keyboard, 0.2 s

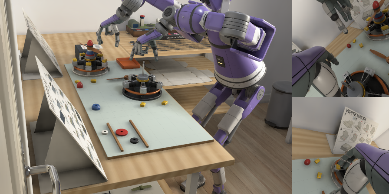R -145 461 1540, 0 100 0, -93 0 37, 66, tips 15 6 125, 23 88 126, 6 87 125, -10 40 66. L 20 500 1462, -3 100 -3, 99 3 14, 70, tips 15 10 124, 16 -104 124, 6 -46 84, -10 -40 66. Base. Camera 675, 2 43 90, 100 -6 0

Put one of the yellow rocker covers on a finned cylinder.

L> z2 middle 0 1 -2
